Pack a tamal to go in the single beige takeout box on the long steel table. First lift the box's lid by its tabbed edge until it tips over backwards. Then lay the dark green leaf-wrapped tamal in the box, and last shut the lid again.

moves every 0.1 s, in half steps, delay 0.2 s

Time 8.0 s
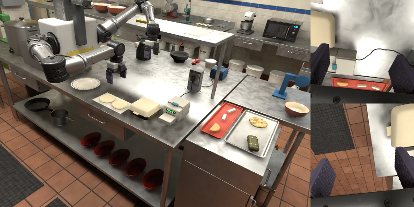C530 R453633533500600500558500581094e395597475 L499623618500600500558500581094e477549692

hold
B500500497
B500500490
B500500480
B500500470
B500500460
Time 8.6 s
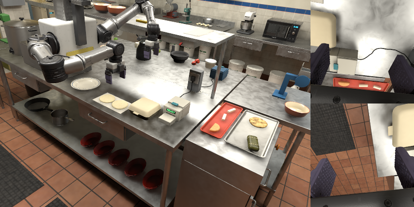C530 R451633531500600500560500580094e394597475 L500623616500600500560500580094e478549691

B500500451
B500500444
B500500437
B500500431
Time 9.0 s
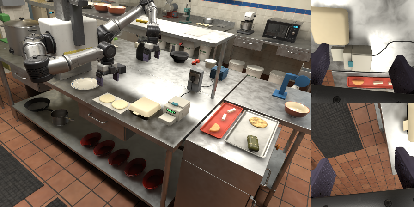C530 R441633521500600500570500572094e379597473 L500623599500600500570500572094e487549677

B500500426
B500500422
B500500420
B500500419
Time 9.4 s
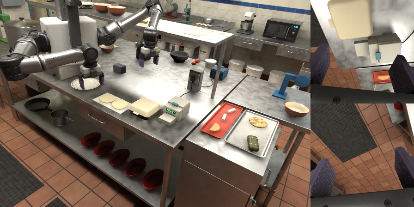C530 R421633507500600500583500555094e351597474 L495623571500600500583500556094e499549651

B500500420
B500500422
B500500426
B500500429
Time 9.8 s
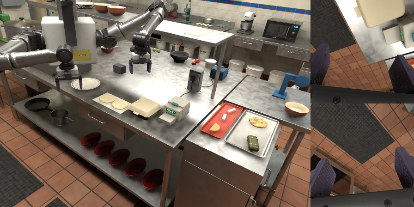C530 R396633497500600500594500534094e319597482 L483623541500600500594500534094e506549618

B500500435
B500500442
B500500449
B500500458
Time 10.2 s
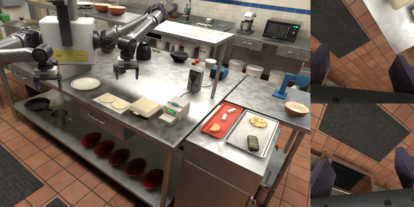C530 R370633494500600500599500511094e289597498 L465623517500600500599500511094e505549582

B500500467
B500500476
B500500486
hold
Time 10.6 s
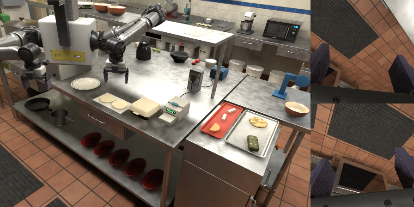C530 R359633494500600500600500501094e280597506 L456623507500600500600500502094e502549570

hold
B500500500
L502500499
L508500499500498500500
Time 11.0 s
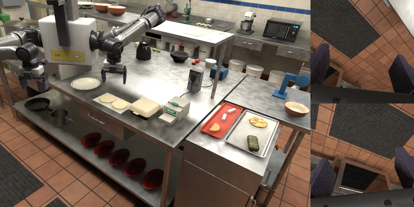C530 R357633494500600500600500500094e277597508 L454623506500600500600500500094e501549567

L516498499498496501500
L527496497496494501500
L537498496494492502500
L546500497494490502500
